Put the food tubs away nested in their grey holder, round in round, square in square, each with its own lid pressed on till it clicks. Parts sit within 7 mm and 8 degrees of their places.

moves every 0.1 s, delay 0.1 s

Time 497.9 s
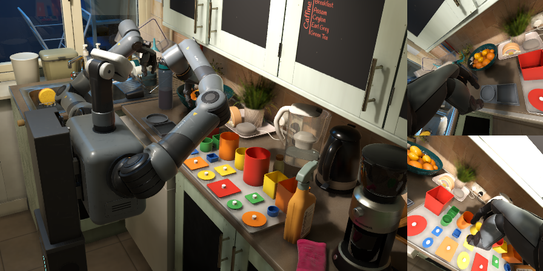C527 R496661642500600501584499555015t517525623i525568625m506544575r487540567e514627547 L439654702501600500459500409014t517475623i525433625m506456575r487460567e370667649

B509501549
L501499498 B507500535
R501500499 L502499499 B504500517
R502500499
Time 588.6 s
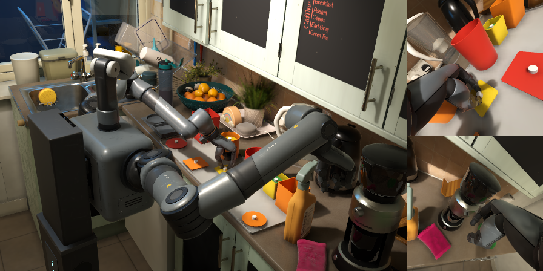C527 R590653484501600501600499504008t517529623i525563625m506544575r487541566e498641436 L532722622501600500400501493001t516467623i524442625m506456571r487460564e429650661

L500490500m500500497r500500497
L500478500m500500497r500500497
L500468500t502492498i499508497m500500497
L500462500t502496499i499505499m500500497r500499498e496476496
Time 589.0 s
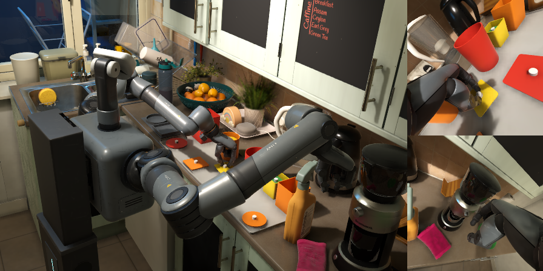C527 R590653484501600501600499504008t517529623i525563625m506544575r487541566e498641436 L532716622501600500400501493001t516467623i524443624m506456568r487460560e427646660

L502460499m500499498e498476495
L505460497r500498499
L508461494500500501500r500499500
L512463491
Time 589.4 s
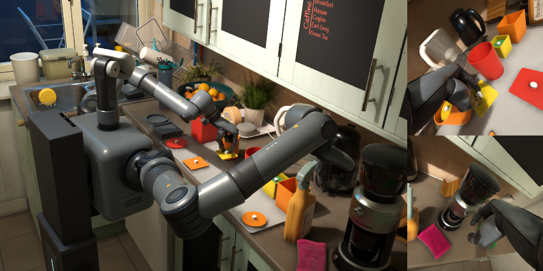C527 R590653484501600501600499504008t517529623i525563625m506544575r487541566e498640436 L534699621501600500400501493002t516467623i524442625m506455565r487458558e427637658

L516468488
L520474485500499500500
L524481481e527490488
L528488479500499500500
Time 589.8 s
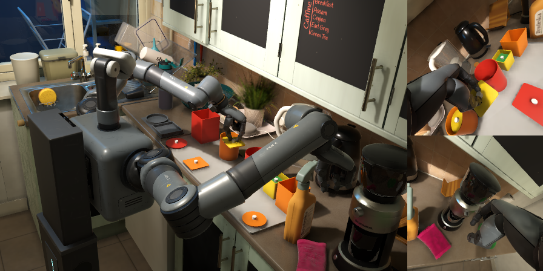C527 R590653484501600501600499504008t517529623i525563625m506544575r487541566e498640436 L541686615500600500400500492002t516467623i524442625m506455565r487458558e436632654

L533493476
L537496473500499500500
L540499470t502494499m500500501e541500475
L540502469500499499500t502493498i499507497m500501500e541501471
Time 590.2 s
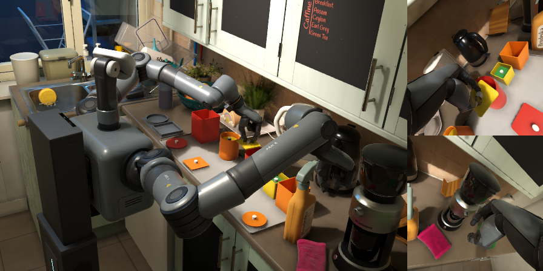C527 R590653484501600501600499504008t517529623i525563625m506544575r487541566e498640436 L556683603499600500400499491002t516467623i524442625m506455565r487458558e453631644

L538506470t502491498i499509497m500500499r500500499e537504470
L535510473501499499500t503490497i499510496
L528516479t503489497i499511496r500499499
L522521484500499499500t503488496i499512495m500500499r500499499
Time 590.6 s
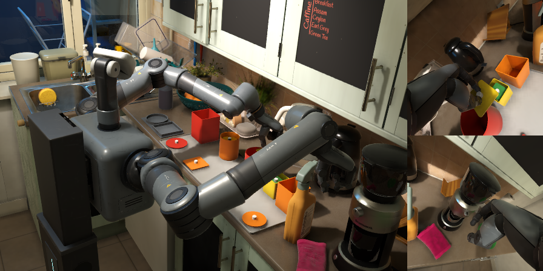C527 R590653484501600501600499504008t517529623i525563625m506544575r487541566e498640436 L571686590499600501401499489002t516467623i524443625m506455564r487458557e468635631

L515526490
L509529494
L503525498t503490497i499510496
L500519500t503494499i500506498
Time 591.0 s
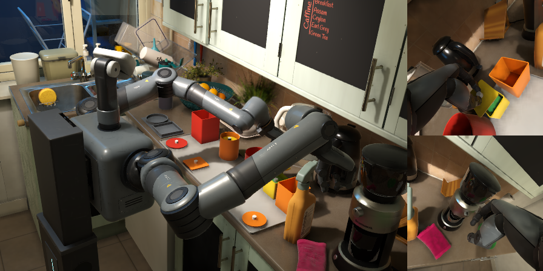C527 R590653484501600501600499504008t517529623i525563625m506544575r487541566e498640436 L577698586499600500401499489001t516467623i524443625m506455564r486457557e472641627

L499510500t503495499i500505498m500500501
L499505500r500501501
Lm500500502
Lt501494499
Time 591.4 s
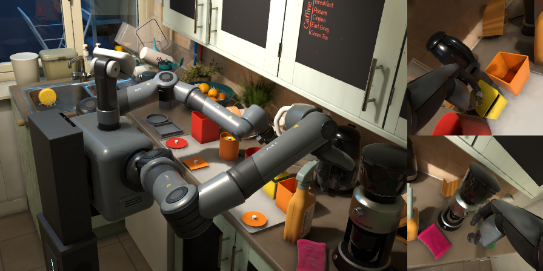C527 R590653484501600501600499504008t517529623i525563625m506544575r487541566e498640436 L577702586500600500401500489003t517468623i524442625m506455564r486458557e473643628

L500500500
hold
hold
L499503500
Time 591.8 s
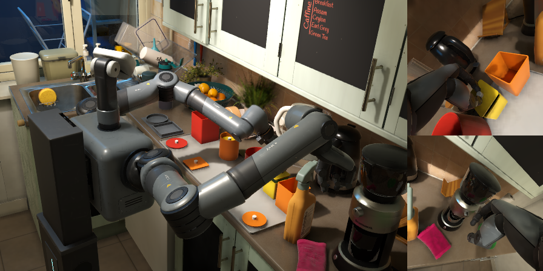C527 R590653484501600501600499504008t517529623i525563625m506544575r487541566e498640436 L577702586500600500401500489002t517468624i524442625m506455566r487458558e473643628

L499507500500501500500e500500500
L500509501
L500508500
L499510500
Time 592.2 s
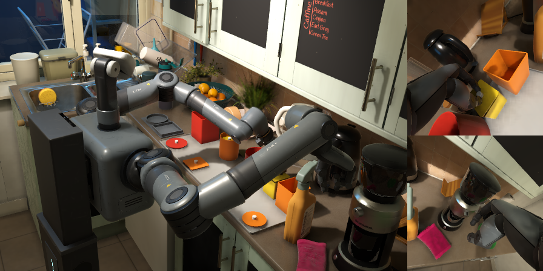C527 R590653484501600501600499504008t517529623i525563625m506544575r487541566e498640436 L577705586500600500401500489002t517468624i524442625m506455566r487458558e473644628

L499511500
L499515500t502493498i499506498
L500519500t502492498i499508498m500500499
Lt501491498i499510497r500499499
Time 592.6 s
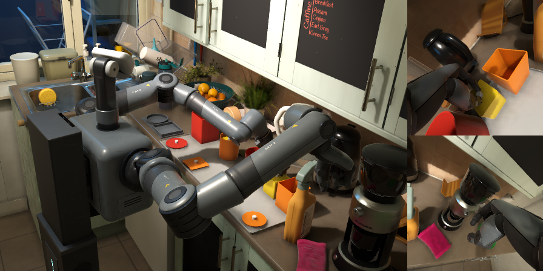C527 R589652484501600501600499504008t517529623i525563625m506544575r487541566e498640436 L577706586501600500401501489002t516467623i524442625m506455566r487458558e473645628

Lt501490497i499511496m500500498
Lt502489496i499512495
Lt502488496
hold
L499511500
L499505501
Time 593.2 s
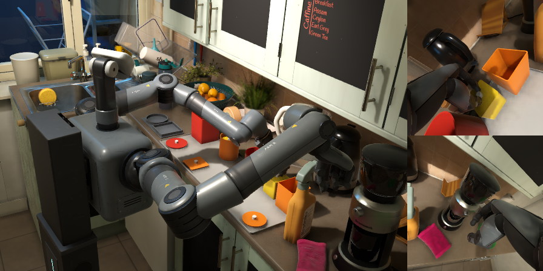C527 R589653484501600501600499504008t517529623i525563625m506544575r487541566e498640436 L577706586501600500401501489002t516467623i524443624m506455564r486457557e473645628

L499502501
L499499500
L499490500
L499479500t502490498i499510497e498488499
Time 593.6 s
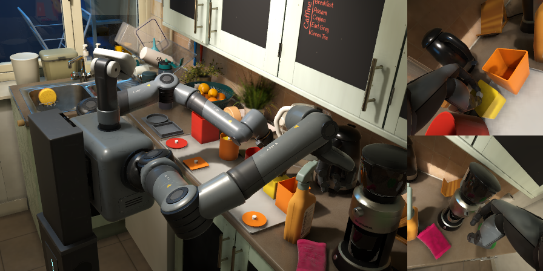C527 R590653484500600501600499504008t517529623i525563625m506544575r487541566e498640436 L577705586500600500401500489001t515467623i524443624m506455564r486457557e473644628

L500470500t503494499i500506498e497483498
L500466500t503496499i500505498m500500501e497485498
L501465499t503494499i500507498r500501501e498485496
L502465496t502492498i499508497e499485493
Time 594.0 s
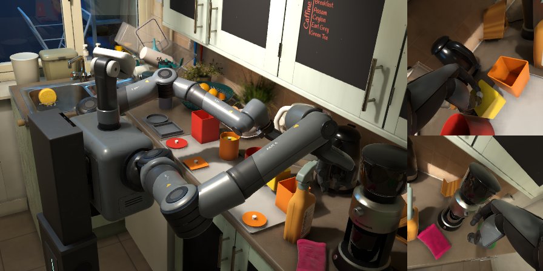C527 R590653484501600501600499504008t517529623i525563625m506544575r487541566e498640436 L577692586500600500401500489002t516468623i524443625m506455564r486457557e472637627

L504467491500499500500t501491498i499509497m500500499r500500499
L505470487t502489497i499510496r500499499
L508477483t503488497i499511496
L510484479500499499500t503488496i499512495
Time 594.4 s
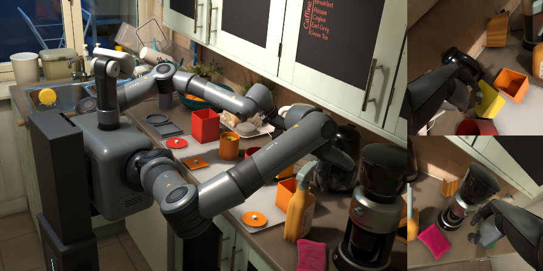C527 R590653484501600501600499504008t517529623i525563625m506544575r487541566e498640436 L578680582500600500401500488002t515467623i524443625m506455564r486457556e473633623

L512491476
L513496474500498500500
L512500474
L511503476e509503473
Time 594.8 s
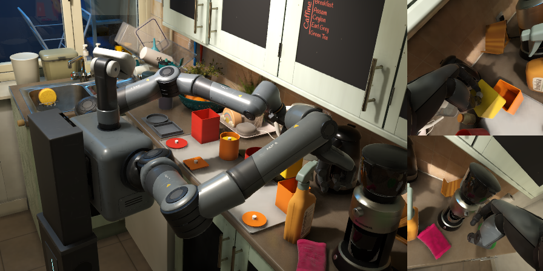C527 R590653484501600501600499504008t517529623i525563625m506544575r487541566e498640436 L584676571499600500401499486001t515467623i524443624m506455563r486457556e479634609

L509505482500499499500
L505505489
L502504496
L501503500
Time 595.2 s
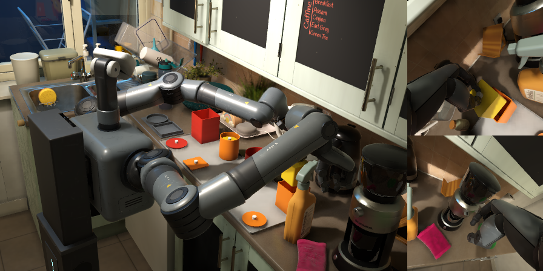C527 R590653484501600501600499504008t517529623i525563625m506544575r487541566e498640436 L587678563500600500401500485001t515467623i524443624m506455563r486457556e481635602

L500503501
hold
L499501500
hold
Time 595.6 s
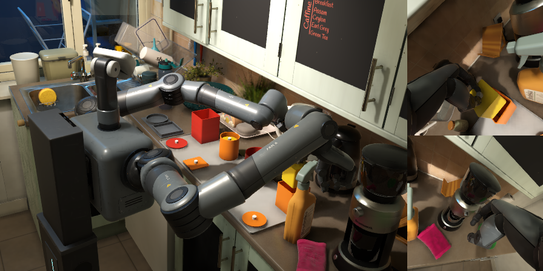C527 R590653484501600501600499504008t517529623i525563625m506544575r487541566e498640436 L587679564500600500401500485001t515467623i524443624m506455563r486457556e481636603

hold
hold
hold
hold
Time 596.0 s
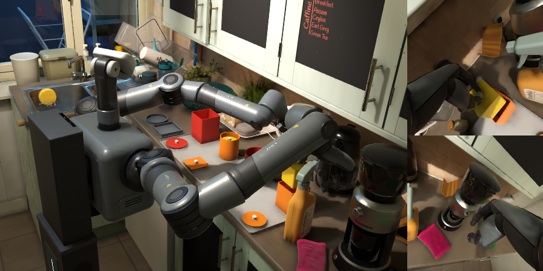C527 R590653484501600501600499504008t517529623i525563625m506544575r487541566e498640436 L587679564500600500401500485001t515467623i524443624m506455563r486457556e481636603

hold
Lt504488497
hold
L500500500500499500500
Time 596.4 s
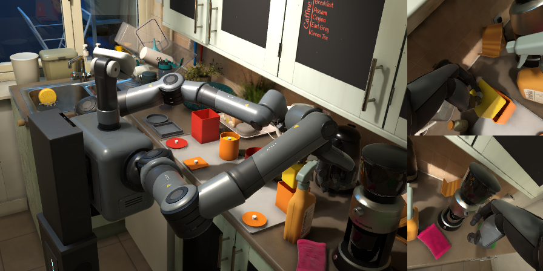C527 R590653484501600501600499504008t517529623i525563625m506544575r487541566e498640436 L587679564500600500401500485001t515467623i524443624m506455563r486457556e481636603

L500500499500497500500
L499501499500497500500
L499502499500497500500
L500503500500496500500
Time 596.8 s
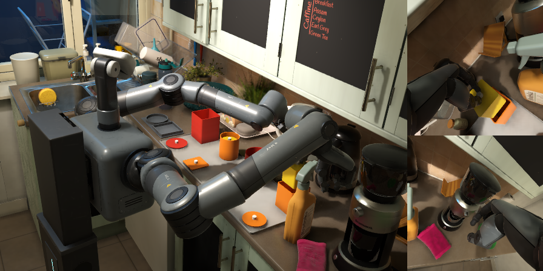C527 R590653484501600501600499504008t517529623i525563625m506544575r487541566e498640436 L587680563500600500402500482001t515467623i524443624m506455563r486457556e481636602

L500503499500496500500
L499506499
L499510500500499500500
L500517501
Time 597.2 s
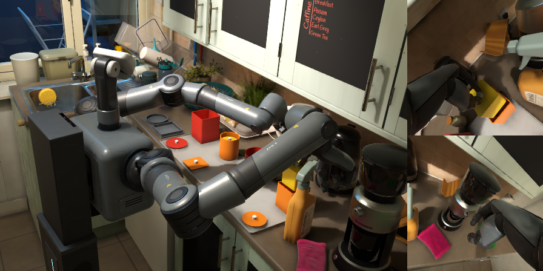C527 R590653484501600501600499504008t517529623i525563625m506544575r487541566e498640436 L587682563500600500403500477001t515467623i524443624m506455563r486457556e481637601

L500524501
L500529500e502510503
L499532500e503510502
L499531500e502510502
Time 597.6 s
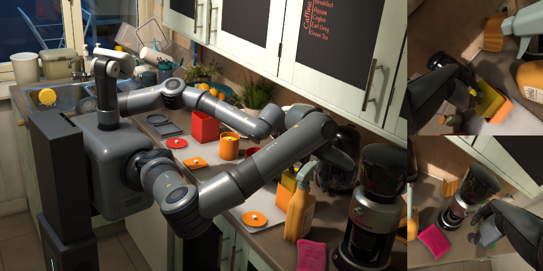C527 R590653484501600501600499504008t517529623i525563625m506544575r487541566e498640436 L587693563500600500403500477001t515467623i524443624m506455563r486457556e482641603

L500528500
L500521500
L500513500t505487496
L499507501
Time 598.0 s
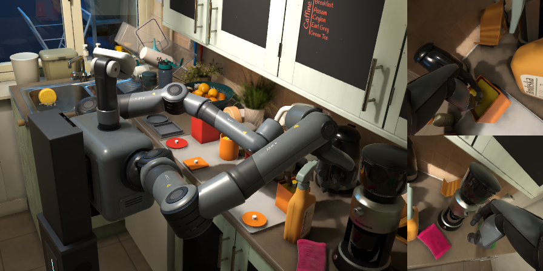C527 R590653484501600501600499504008t517529623i525563625m506544575r487541566e498640436 L587704563500600500403500477001t515467623i524443624m506455563r486457556e483645603

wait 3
Lt503491498i499509497
L500500500t501497499i500503499
L500499500t500501500i500499500
L500498500t500501500i500499500
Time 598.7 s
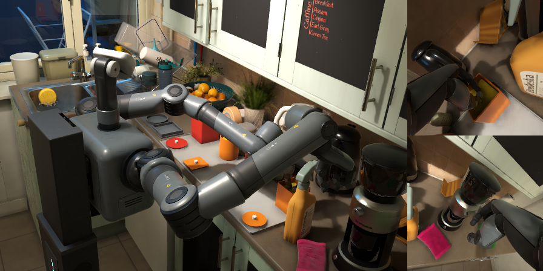C527 R590653484501600501600499504008t517529623i525563625m506544575r487541566e498640436 L587705563500600500403500477002t516467623i524442625m506455563r486457556e483646603

L500492500t500502500i500498500
L500484500t500502500i500498500
L497481499i500497500m500500502r500501502
L494483497t501501500i500497500m500500506r500501505
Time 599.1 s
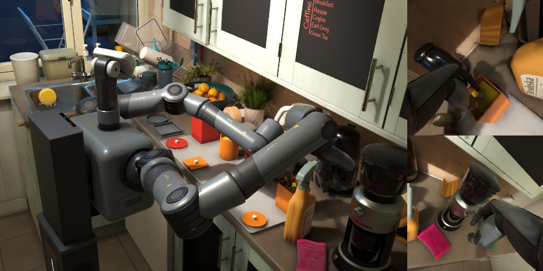C527 R590653484500600501600499504008t517529623i525563625m506544575r487541566e498640436 L587700563500600500403500477006t516469623i525440625m506455563r486457556e482643604

L490487494t501501500r500501505
L485492491500501500500i500498500m500500506r500501505
L479497487500502500500m500500505r500501505e494487511
L474501485m500501505r500501504e493487512
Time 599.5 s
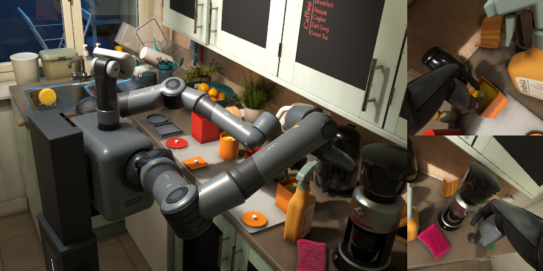C527 R590653484500600501600499504008t517529623i525563625m506544575r487541566e498640436 L583696561500600500403500478008t516470623i525437625m506456570r487458562e481640606

L470507483500501501500r500501503e494490511
L468512482500502501500
L468517481500502500500
L468521481500502500500
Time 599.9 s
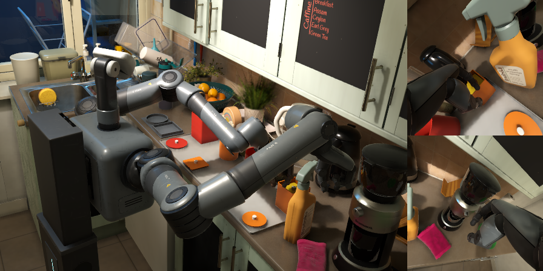C527 R590653484501600501600499504008t517529623i525563625m506544575r487541566e498640436 L568699553501600500402501480008t516470623i525436625m506457575r487460566e478635613

L469524481500502501500
L471525482500502501500e501503500
L478525487e502504498
L486524492e503507498
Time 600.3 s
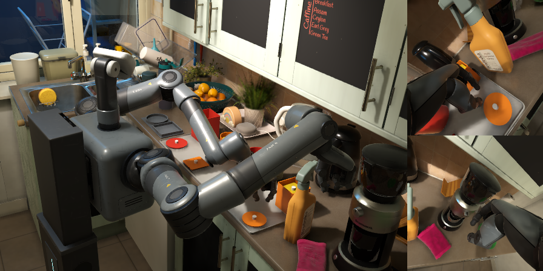C527 R590653484500600501600499504008t517529623i525563625m506544575r487541566e498640436 L555710545501600500401501483008t516470623i525436625m506457575r487460567e478637613

L494521497
L499516499
L500509500
L500503500500501500500
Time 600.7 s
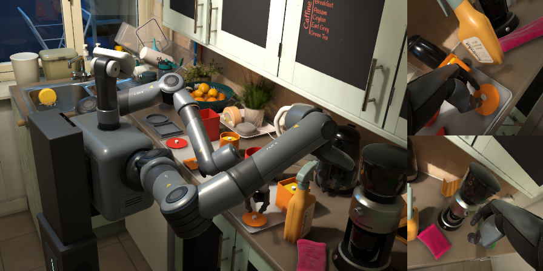C527 R590653484501600501600499504008t517529623i525563625m506544575r487541566e498640436 L553718544500600500401500483008t516470623i525436625m506457575r487460567e479640613

L499501500
hold
L500500501
hold
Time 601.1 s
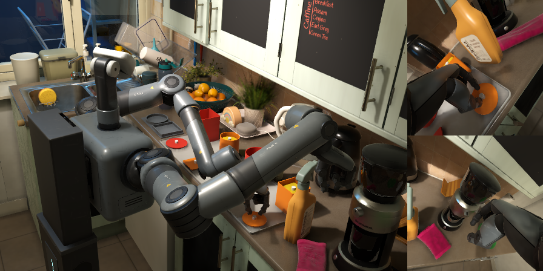C527 R590653484501600501600499504008t517529623i525563625m506544575r487541566e498640436 L552718544500600500401500484008t516470623i525436625m506457575r487460567e479640613

hold
hold
L500505501
L500511501
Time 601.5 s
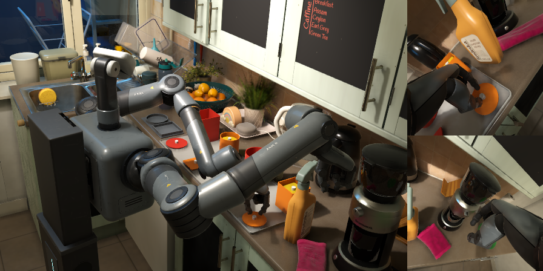C527 R590653484501600501600499504008t517529623i525563625m506544575r487541566e498640436 L553719544500600500401500484008t516470623i525436625m506457575r487460567e479641613

L499511501
L500508501
L500504500
hold
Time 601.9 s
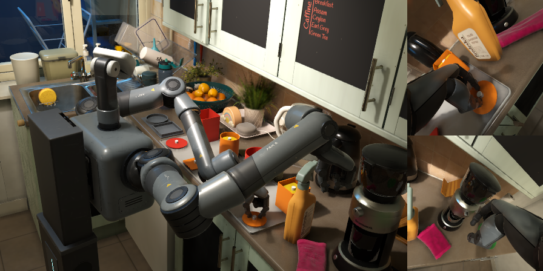C527 R589653484501600501600499504008t517529623i525563625m506544575r487541566e498640436 L553722544501600500401501484008t516471623i525437625m506457575r487460567e480643613

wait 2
L499501500t501496500i500504500
hold
L500501500t500496500i499505500
Lt500501500i499505500
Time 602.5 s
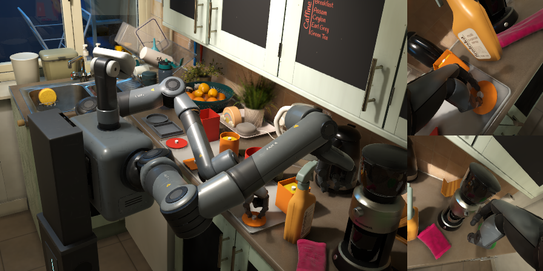C527 R590653484501600501600499504008t517529623i525563625m506544575r487541566e498640436 L553722544501600500401501484005t517469623i525439625m506457575r487460567e480643613

Li499505500
Li499506500
Li499507500
Lt501497500i500504499
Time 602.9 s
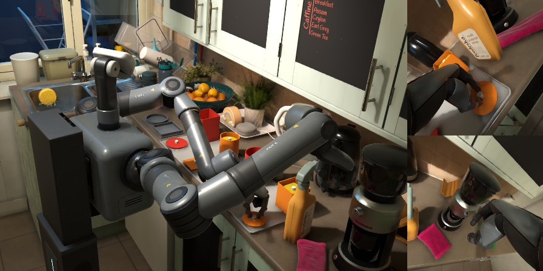C527 R590653484501600501600499504008t517529623i525563625m506544575r487541566e498640436 L553722544501600500401501484004t516470624i524443626m506457575r487460567e480643613

Lt501492498i499507496m500500499r500500499
Lt501486496i499511494m500500497r500500497
Lt501488497i499509496r500500498
L499500500t501497500i500503500m500500501r500500501
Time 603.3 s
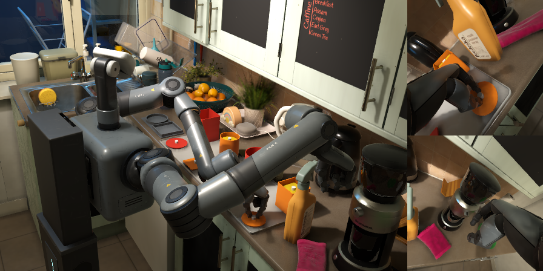C527 R590653484501600501600499504008t517529623i525563625m506544575r487541566e498640436 L553722544501600500401501484002t516469623i524445625m506457573r487460565e480643613

Lt501502501i500501501
L500500500t501503501i500499501
L500499500t501504500i500499500
L500496500t500504500i500498500
